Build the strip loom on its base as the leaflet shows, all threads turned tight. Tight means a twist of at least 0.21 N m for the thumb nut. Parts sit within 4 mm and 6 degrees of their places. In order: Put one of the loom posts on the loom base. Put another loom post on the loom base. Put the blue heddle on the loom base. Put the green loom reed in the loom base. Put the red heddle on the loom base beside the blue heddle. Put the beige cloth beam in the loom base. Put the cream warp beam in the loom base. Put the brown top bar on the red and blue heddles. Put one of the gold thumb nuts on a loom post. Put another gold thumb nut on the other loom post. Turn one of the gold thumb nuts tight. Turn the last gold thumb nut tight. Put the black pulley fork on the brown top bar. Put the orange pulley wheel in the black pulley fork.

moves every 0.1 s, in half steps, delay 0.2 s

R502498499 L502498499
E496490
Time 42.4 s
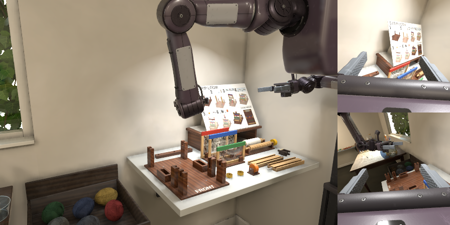C512 R612534536404507474475515596110e721532493 L527545520522507597597486479110e505470428

E487469
E478447
E475440
E481454
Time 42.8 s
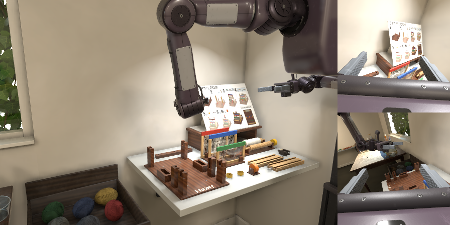C512 R612534536404507474475515596110e721532493 L527545520522507597597486479110e505470428

hold
hold
hold
hold
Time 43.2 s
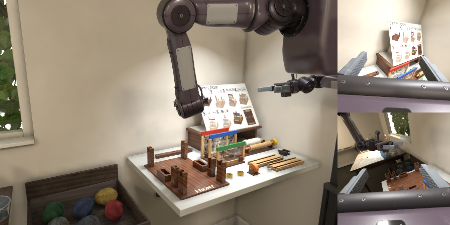C512 R612534536404507474475515596110e721532493 L527545520522507597597486479110e505470428

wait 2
R489510524507512493500 L512530502492496499467
R478522553513524484500 L521562506482492497500
R474526574514534478500 L539578511476492496500
R475524589515542476500e476512498 L558584517475496493500
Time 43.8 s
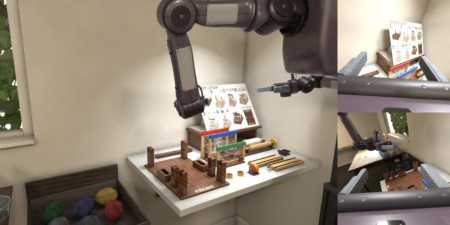C512 R610536540403512480481512598110e720532494 L528550521520511597597484481110e506474427

R484520595513546476500e472514495 L574580520475502493500
R494516595511548476500e474512497 L581572521476506496500
R507512593506550477500e476512498 L587564523480510498500
R517506591504552478500e476512499 L593558524482514499500
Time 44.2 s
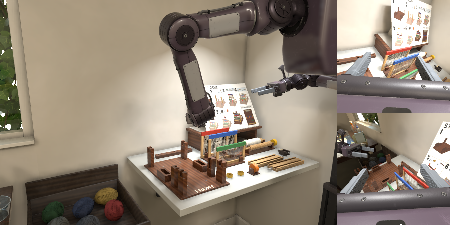C512 R605542563407532517519501598110e715535493 L543570526521530593596476486077e508486426

R529504585500552478500e476510499 L596552522482516499500
R538502576496552479500e474508499 L596548522484516499500
R549502566491554482500e476508498 L598546521486518501500
R555502553487554483500e478508500 L600544519485520503500
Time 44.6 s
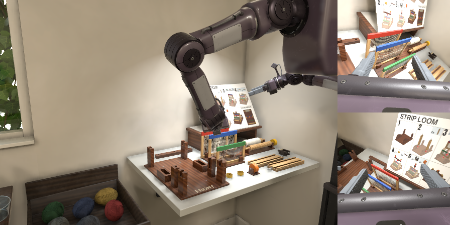C512 R609543580424545547550496586110e710537493 L562581531530540587594473480077e513500428

R562502540485554485500e483506505 L600542519487522504500
R564504528482552486500e490500512 L602540519489524504500
R557504513481544490500 L605538518491526506500
R544502502483534493500 L603536515490526508500
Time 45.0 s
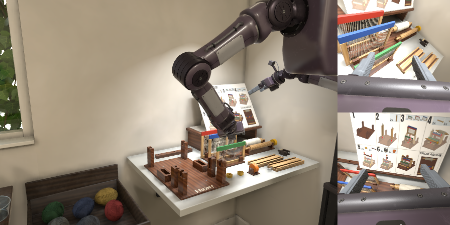C512 R623544592458561567583496556110e706538494 L587593537544549575590473466077e519513436

R525502499491520496500 L604536511492528511500
L602536511494530511500
L598536510495532513500
L596536508495532515500
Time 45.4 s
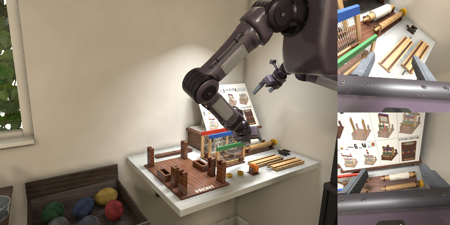C512 R629545593471567568591497542110e707537496 L610601540554557561583477449077e528524448

L589536505497532518500
L581534503499532518500
L573532502501532518500
L567530502503532519500
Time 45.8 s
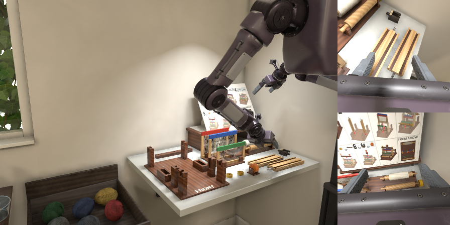C512 R629545593471567568591497542110e707537496 L627609542559565548572484432077e539530462

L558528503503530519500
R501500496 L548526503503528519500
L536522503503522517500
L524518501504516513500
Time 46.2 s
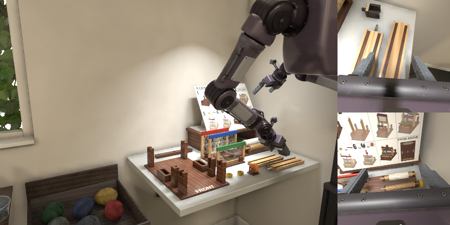C512 R629545593471567568591497542110e707537496 L642616543559573534555495417077e550531476

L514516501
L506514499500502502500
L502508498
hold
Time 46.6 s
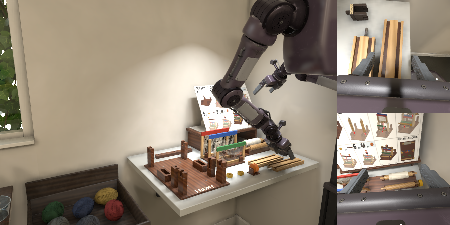C512 R629545593471567568591497542110e707537496 L647620544557577530546500411077e556531480

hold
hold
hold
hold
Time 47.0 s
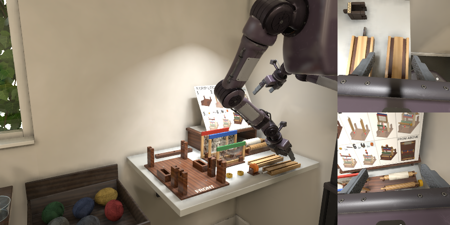C512 R629545593471567568591497542110e707537496 L647621544557577530546500411077e556531480

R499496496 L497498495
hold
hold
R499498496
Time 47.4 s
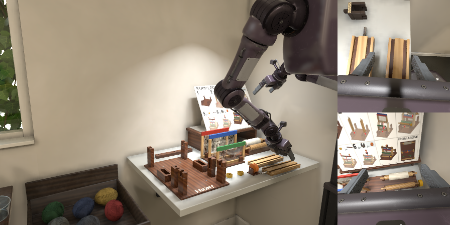C512 R629545592471567568591497542110e707537496 L647621544557577530546500411077e556531480

hold
L497498495
L481498480
L466500465
L456500455
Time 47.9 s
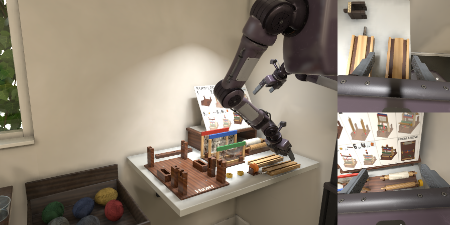C512 R629545592471567568591497542110e707537496 L646621543557577530546500411077e554531479

L456502455500500498500
L469516468
L489532482
L505542495
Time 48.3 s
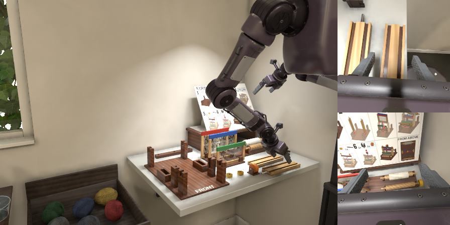C512 R629545592471567568591497542110e707537496 L637621534557577530546500411077e546530472

L513544505
L513536507
L509524504
L502512498
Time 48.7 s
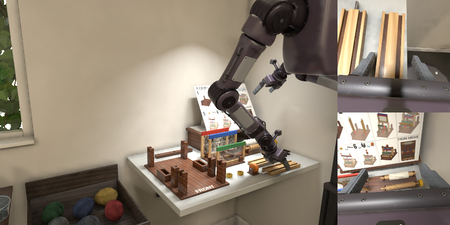C512 R629545592471567568591497542110e707537496 L639632534557576530546500411077e552533474

hold
L498500498
L498500498
L498500498500500500460
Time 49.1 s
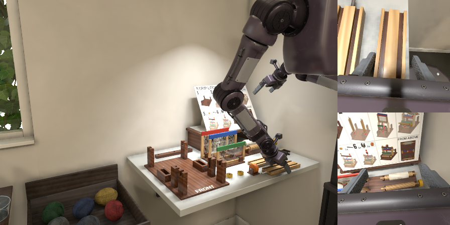C512 R629545592471567568591497542110e707537496 L639633534557576530546500411077e554533474

L498500498500500500460
L498500498500500500460
R498498498
L498500498500500500460
L495500505500498500460
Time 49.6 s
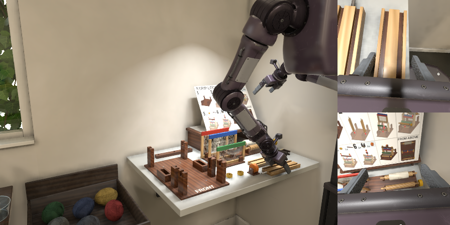C512 R629545592471567568591497542110e707537496 L640633533558576530546500411057e554533474

L498500502500500500490
L500500502500500502490
L500496500500500502490
L500478500
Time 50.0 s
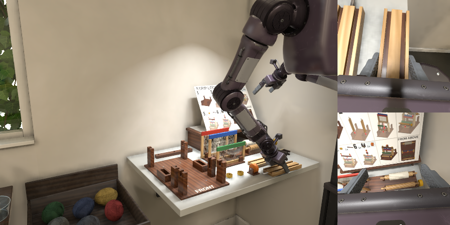C512 R629545592471567568591497542110e707537496 L639633534557576530546500411058e554533474

L500452498498498498500e474494489
L496428497491486492500
L491412492482474488500
L482404486475466483500
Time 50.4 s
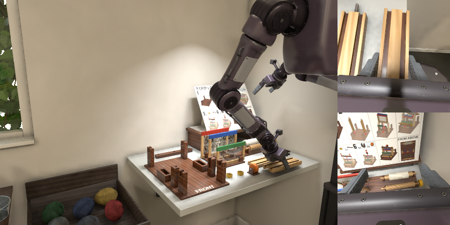C512 R629545592471567568591497542110e707537496 L639624534557577530550496414058e548532472

L473402483471458480500
L461410478470456478500
L454418473468454478500
L449430470466454477500
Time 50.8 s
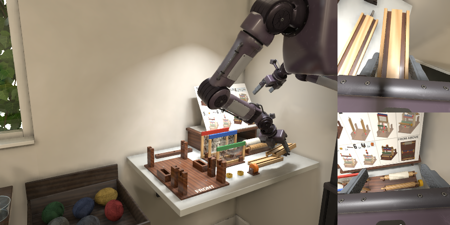C512 R629545592471567568591497542110e707537496 L633603530558575531571471436058e536528462

L444440471466454477500
L440448474466456477500
L437454476466456477500
L435462478464454477500
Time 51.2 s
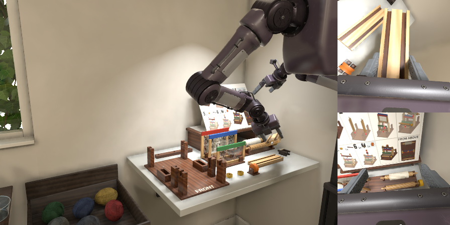C512 R629545592471567568591497542110e707537496 L620589524560573532580446475058e526521450

L433468479464454477500
L430472483466456477500
L429476487466456477500
L427480490464456477500
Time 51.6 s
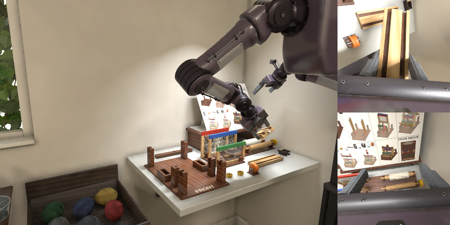C512 R629545592471567568591497542110e707537496 L602581520561572534568431524058e517511440

L425482496464456475500
L425486500464456475500
L424492504464458477500
L423494508464458477500
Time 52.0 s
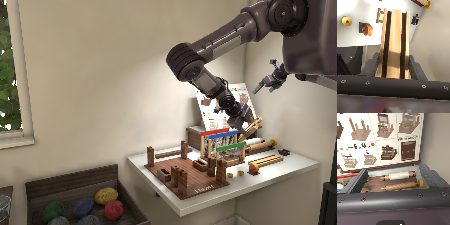C512 R629545592471567568591497542110e707537496 L587578519563570534544432559058e511500434

L423498510464456477500
L420502513464458477500
L419504519464458475500
L416510525462458476500
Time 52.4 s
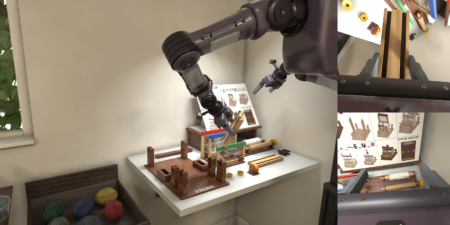C512 R629545592471567568591497542110e707537496 L569578522564568536508448585058e509494433

L416516527462458476500
L415526531464460477500
L417538531466462477500
L434548526469466480500
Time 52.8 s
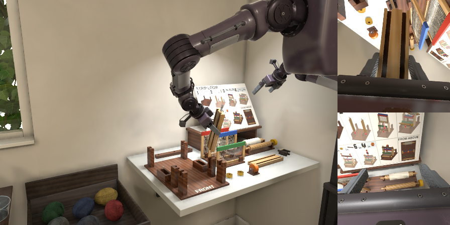C512 R629545592471567568591497542110e707537496 L549582528565566537472476593058e510498437

L454554518474472485500
L476542508485484491500
L494522501494494497500
L500514498
